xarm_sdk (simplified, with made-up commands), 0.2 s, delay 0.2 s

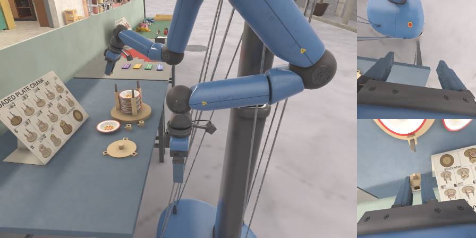R 529 -447 249, 40 -5 -92, 11 99 0, 22. L 114 216 190, 0 0 -100, 0 100 0, 94. Base. Camera 90 778 681, 4 -86 -50, -100 -6 1
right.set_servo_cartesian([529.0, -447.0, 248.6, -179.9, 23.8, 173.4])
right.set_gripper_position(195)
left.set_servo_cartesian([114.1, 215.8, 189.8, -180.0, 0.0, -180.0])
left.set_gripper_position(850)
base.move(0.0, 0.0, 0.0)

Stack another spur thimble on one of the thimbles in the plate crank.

right.set_servo_cartesian([496.3, -439.7, 227.1, -179.9, 23.8, 179.3])
right.set_gripper_position(141)
left.set_servo_cartesian([114.5, 215.7, 190.0, -180.0, 0.0, -180.0])
base.move(-0.1, -0.1, 0.0)
